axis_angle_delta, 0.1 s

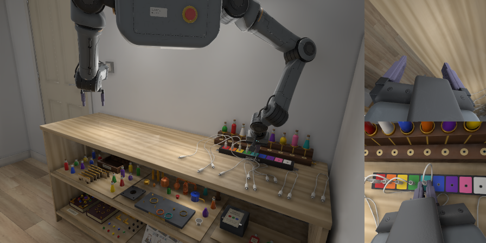R 95 -459 62, 50 -31 -81, -52 -85 0, 10. L 544 347 206, 0 0 -100, 0 -100 0, 94. Base. Camera -800 120 479, 94 -22 -28, -21 -98 3

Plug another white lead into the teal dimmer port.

right position: 0.0 0.1 -0.9; rotation: 0.92 -0.30 0.25 0.2; gripper: 0.0
left position: 0.0 0.0 0.0
base: 0.0 0.0 0.0
